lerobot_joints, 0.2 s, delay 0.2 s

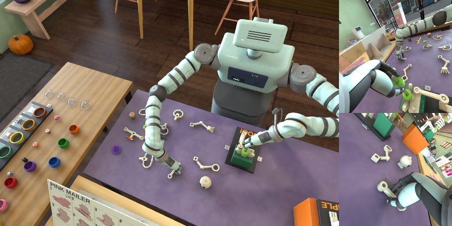R joints 75 48 -47 64 124 -83 -33, 649 -181 12, 0 0 -100, 20 98 0, 14, tips 13 26 105, 18 53 105, 4 53 105. L joints 92 78 -55 122 117 -65 51, 478 98 201, -20 -26 -94, -75 66 -2, 23, tips 12 -24 104, 17 -59 106, 3 -59 108. Torso joints 127. Base. Camera 1005 32 1098, -49 -28 -82, -41 91 -7
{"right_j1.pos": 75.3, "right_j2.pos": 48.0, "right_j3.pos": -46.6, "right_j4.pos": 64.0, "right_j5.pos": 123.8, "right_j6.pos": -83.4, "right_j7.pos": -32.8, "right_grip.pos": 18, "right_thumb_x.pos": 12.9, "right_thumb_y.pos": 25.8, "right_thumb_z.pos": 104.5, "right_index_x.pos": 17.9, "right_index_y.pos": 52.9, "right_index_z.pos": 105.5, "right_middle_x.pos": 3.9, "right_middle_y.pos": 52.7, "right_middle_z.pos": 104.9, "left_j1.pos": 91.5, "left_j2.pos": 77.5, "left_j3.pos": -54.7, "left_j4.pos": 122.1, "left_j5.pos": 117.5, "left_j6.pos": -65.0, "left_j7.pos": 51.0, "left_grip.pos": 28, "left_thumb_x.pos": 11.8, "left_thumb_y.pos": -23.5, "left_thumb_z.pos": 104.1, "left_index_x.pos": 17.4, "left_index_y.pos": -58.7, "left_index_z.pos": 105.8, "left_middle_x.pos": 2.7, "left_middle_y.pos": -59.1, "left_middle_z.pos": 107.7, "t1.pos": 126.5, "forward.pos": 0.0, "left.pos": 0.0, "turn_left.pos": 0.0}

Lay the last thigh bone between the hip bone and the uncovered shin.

{"right_j1.pos": 75.3, "right_j2.pos": 48.1, "right_j3.pos": -46.6, "right_j4.pos": 64.0, "right_j5.pos": 123.8, "right_j6.pos": -83.4, "right_j7.pos": -32.8, "right_grip.pos": 19, "right_thumb_x.pos": 11.9, "right_thumb_y.pos": 25.2, "right_thumb_z.pos": 104.5, "right_index_x.pos": 17.9, "right_index_y.pos": 53.2, "right_index_z.pos": 105.6, "right_middle_x.pos": 3.9, "right_middle_y.pos": 52.5, "right_middle_z.pos": 104.9, "left_j1.pos": 84.9, "left_j2.pos": 75.8, "left_j3.pos": -56.8, "left_j4.pos": 122.8, "left_j5.pos": 110.5, "left_j6.pos": -60.4, "left_j7.pos": 49.2, "left_grip.pos": 10, "left_thumb_x.pos": 11.4, "left_thumb_y.pos": -33.8, "left_thumb_z.pos": 101.5, "left_index_x.pos": 16.5, "left_index_y.pos": -54.6, "left_index_z.pos": 105.1, "left_middle_x.pos": 3.2, "left_middle_y.pos": -52.1, "left_middle_z.pos": 105.8, "t1.pos": 126.4, "forward.pos": 0.1, "left.pos": 0.1, "turn_left.pos": 0.0}
